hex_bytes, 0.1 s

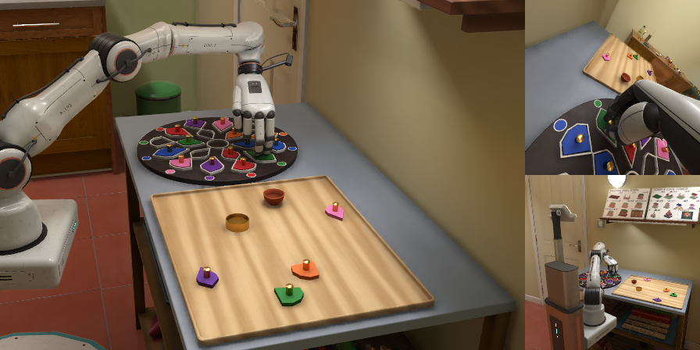R 15 744 1720, 0 100 0, 15 0 -99, 3, tips 20 54 176, 34 78 178, 8 78 177, -14 61 80, -31 59 72. Base. Camera 789, 1 43 90, 100 -2 0

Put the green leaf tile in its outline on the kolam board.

800800800800800800FFF7F67B081980E82E80C80182280F800800800800800800800800800
